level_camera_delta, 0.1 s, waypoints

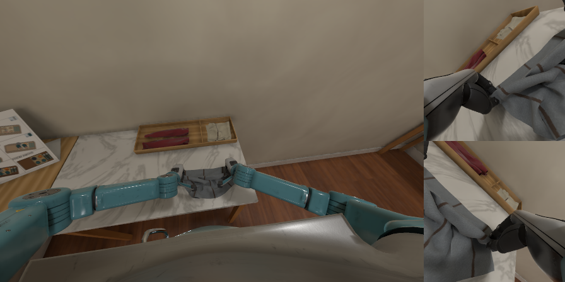R 85 663 308, 0 100 0, -13 0 99, 0, tips 14 40 125, 21 50 125, 5 49 125. L -148 665 276, 0 100 0, 13 0 -99, 0, tips 12 -50 119, 22 -51 124, 5 -56 126. Base. Camera 1534, 0 79 61, 100 0 0

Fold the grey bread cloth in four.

R501509493500498500500t506537481i497476488m500488494 L501509493501501500500t507480489i497517491m500513493 B500500500
